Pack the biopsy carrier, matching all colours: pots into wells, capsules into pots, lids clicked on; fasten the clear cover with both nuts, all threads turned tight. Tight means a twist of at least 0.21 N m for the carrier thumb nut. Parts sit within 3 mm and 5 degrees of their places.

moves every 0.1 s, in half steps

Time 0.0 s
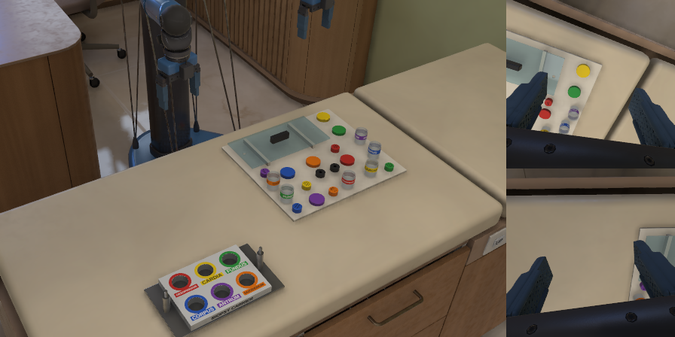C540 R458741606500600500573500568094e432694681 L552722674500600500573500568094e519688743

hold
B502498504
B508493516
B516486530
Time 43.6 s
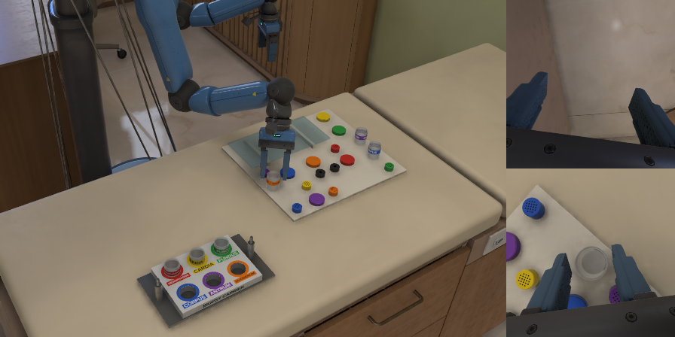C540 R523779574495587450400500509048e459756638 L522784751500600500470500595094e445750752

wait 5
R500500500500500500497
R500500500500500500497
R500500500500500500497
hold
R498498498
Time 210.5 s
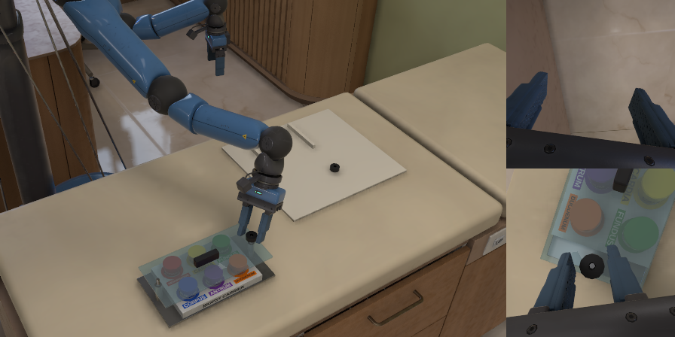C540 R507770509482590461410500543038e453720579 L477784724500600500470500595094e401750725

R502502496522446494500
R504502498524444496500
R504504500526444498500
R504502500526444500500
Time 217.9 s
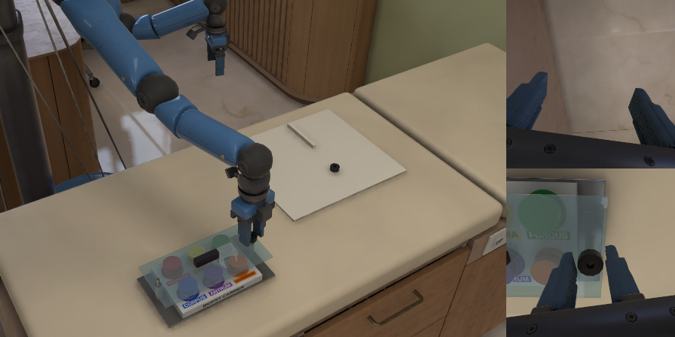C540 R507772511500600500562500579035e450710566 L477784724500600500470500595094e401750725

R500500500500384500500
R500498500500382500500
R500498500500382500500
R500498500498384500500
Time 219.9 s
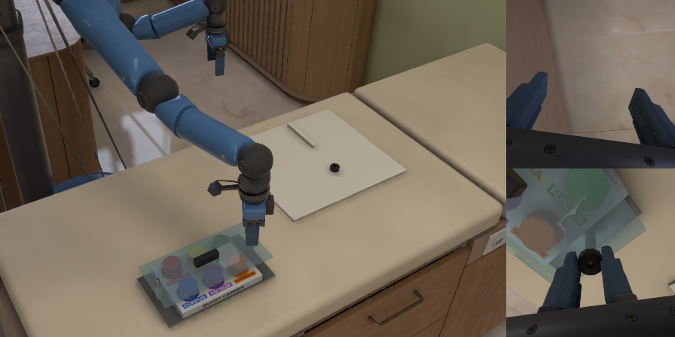C540 R508772510500600500507500600027e450709566 L477784724500600500470500595094e401750725

R500500500500618500500
R500500500500618500500
R500500502500616500500
R500500502500616500500
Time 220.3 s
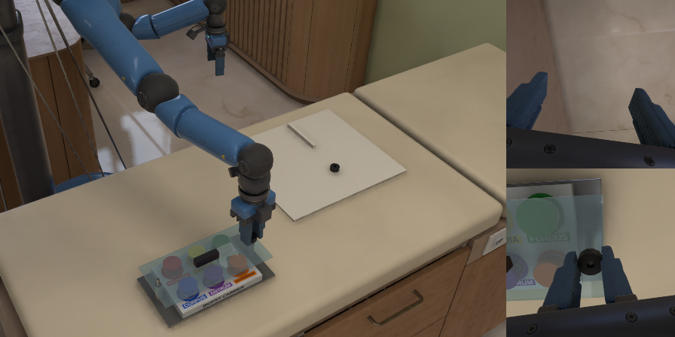C540 R508772510500600500582500557027e450709566 L477784724500600500470500595094e401750725

R500500502500616500500
R500500500500618500500
R500500500500616500500
R500500500500616500500
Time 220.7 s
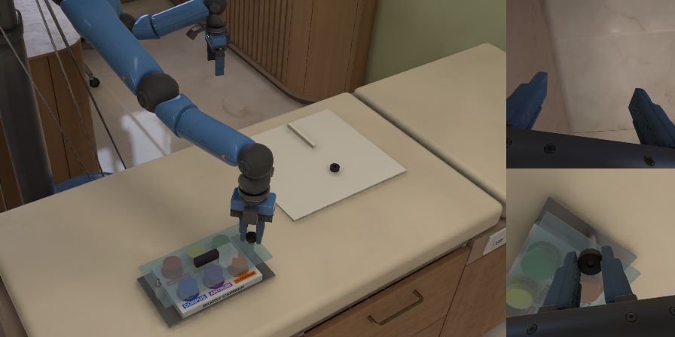C540 R507772510500600500596500471027e450709566 L477784724500600500470500595094e401750725

R500500502500616500500
R500500502500618500500
R500500502500618500500
R500500500500616500500
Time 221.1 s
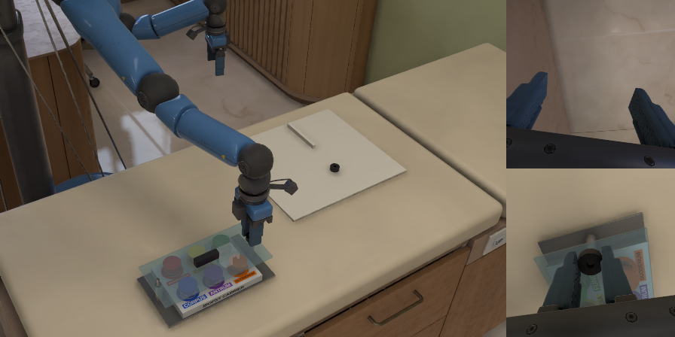C540 R507772510500600500547500412027e450709566 L477784724500600500470500595094e401750725

R500500500500616500500
R500500500500616500500
R500500500500608500500
R500500500500568500500
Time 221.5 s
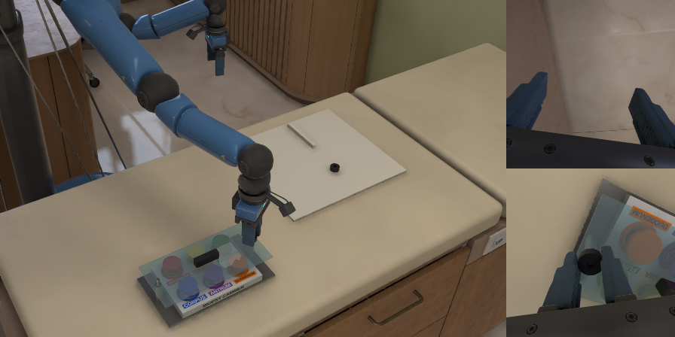C540 R507772510500600500453500412027e450709566 L477784724500600500470500595094e401750725

hold
R500500500500504500500
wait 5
R500502500
hold
hold
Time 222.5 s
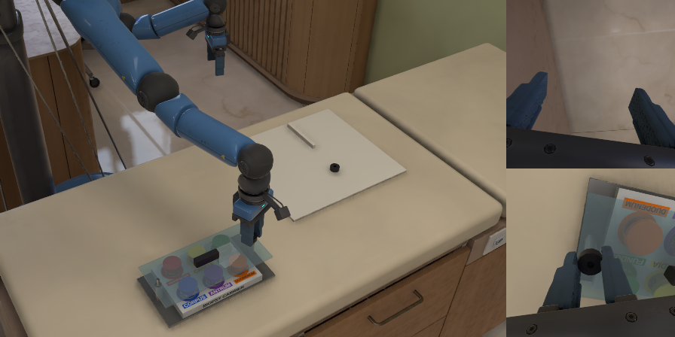C540 R507772510500600500444500417027e450709566 L477784724500600500470500595094e401750725

R500502500500500500510
R500502500500500500508
hold
hold
hold
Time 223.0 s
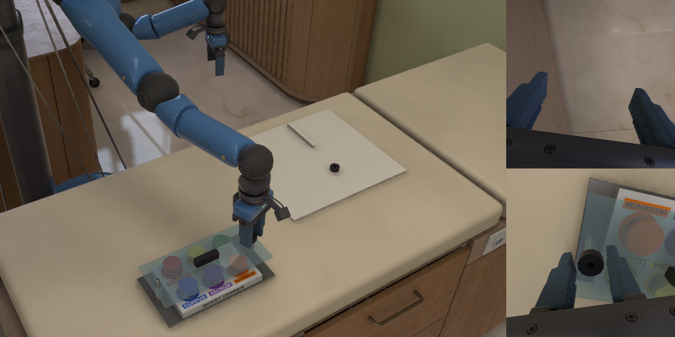C540 R508773510500600500444500417037e450709566 L477784724500600500470500595094e401750725

hold
R500498500500472500500
R500498500500426500500
R500498500500394500500
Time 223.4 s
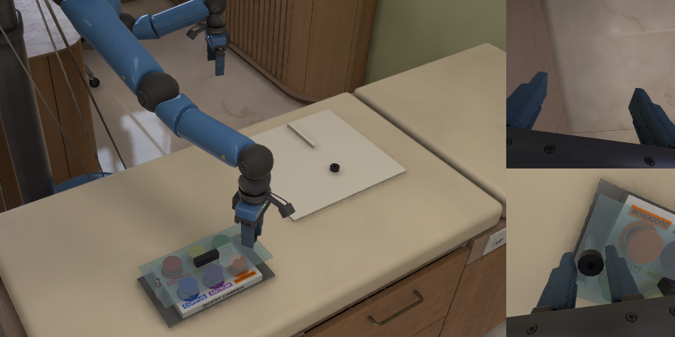C540 R508773510500600500468500405035e450709566 L477784724500600500470500595094e401750725

R500500500500384500500
R500500500500384500500
R500498500500384500500
R500498500500384500500
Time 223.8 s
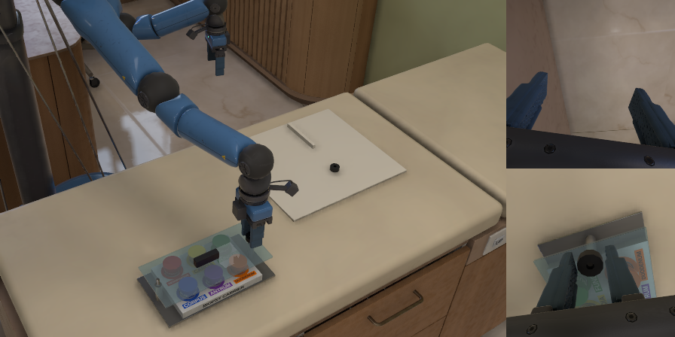C540 R508773510500600500553500415035e450709566 L477784724500600500470500595094e401750725

R498498500500384500500
R498500500500382500500
R500500500502382500500
R500500500502384500500
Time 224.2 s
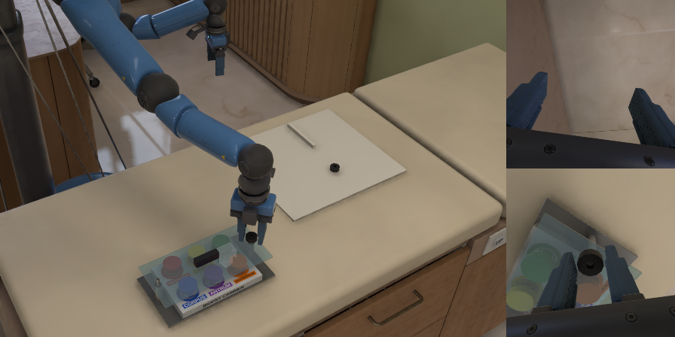C540 R508773510500600500599500490035e450709566 L477784724500600500470500595094e401750725

R500498500500384500500
R498498500500384500500
R500498500500384500500
R500498500500384500500
